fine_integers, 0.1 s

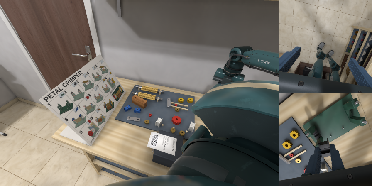R 179 -689 162, 0 0 -100, -98 -19 0, 21. L 360 329 299, 0 0 -100, 49 -87 0, 110. Base. Head -42 41. Camera 92 -56 586, 56 -51 -66, -67 -74 0
17941,-68943,16213,-24238,19969,38,2070,35985,32891,29855,30383,7924,57,11000,0,0,0,-7331,7152

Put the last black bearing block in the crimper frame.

13220,-72864,16263,-25963,17655,33,0,35980,32901,29844,30389,7926,49,11000,1,0,0,-7331,7152
